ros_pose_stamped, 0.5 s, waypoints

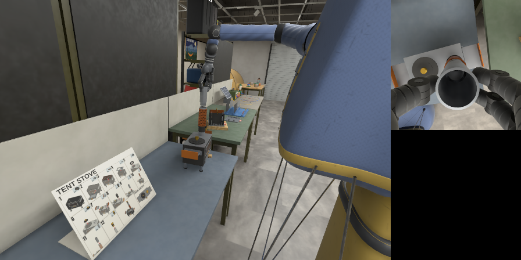R 706 -590 545, 15 -4 -99, -15 -99 1, 40, tips 0 -32 176, 15 31 178, -15 30 178. Base. Camera 182 664 721, 39 -85 -34, -90 -43 5
pose: {position: {x: 0.7060, y: -0.5898, z: 0.5448}, orientation: {x: 0.994, y: -0.076, z: 0.076, w: 0.012}}
gripper: {position: 0.0401}
thumb: {thumb_x: 0.0000, thumb_y: -0.0321, thumb_z: 0.1759}
index: {index_x: 0.0152, index_y: 0.0306, index_z: 0.1779}
middle: {middle_x: -0.0152, middle_y: 0.0305, middle_z: 0.1776}
base: {forward: 0.0000, left: 0.0000, turn_left: 0.000}

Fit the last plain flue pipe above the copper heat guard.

pose: {position: {x: 0.7031, y: -0.5902, z: 0.5347}, orientation: {x: 0.994, y: -0.076, z: 0.082, w: 0.013}}
gripper: {position: 0.0253}
thumb: {thumb_x: 0.0000, thumb_y: -0.0056, thumb_z: 0.1659}
index: {index_x: 0.0152, index_y: 0.0087, index_z: 0.1711}
middle: {middle_x: -0.0152, middle_y: 0.0097, middle_z: 0.1708}
